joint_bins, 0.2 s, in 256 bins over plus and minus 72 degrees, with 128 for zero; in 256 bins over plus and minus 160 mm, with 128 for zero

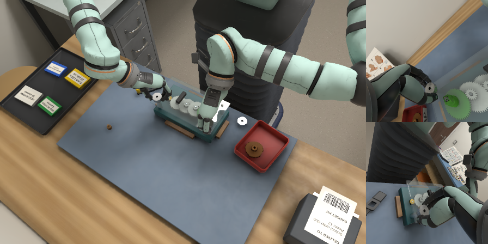R joints 72 42 -79 83 141 -79 -61, 429 -79 920, 0 -1 -100, -60 80 -1, 21, tips 12 21 104, 17 55 106, 3 54 105. L joints 56 39 -69 118 65 -118 134, 430 88 921, -1 0 -100, -98 -20 1, 24, tips 13 -21 105, 18 -59 105, 3 -56 105. Torso joints 311. Base. Camera 734 284 1558, -37 -34 -86, -55 83 -10

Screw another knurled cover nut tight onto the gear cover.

128 139 122 145 106 164 157 19 128 128 128 128 128 128 128 128 128 130 142 125 131 114 175 73 21 128 121 126 128 133 126 129 131 127 129 128 128 128
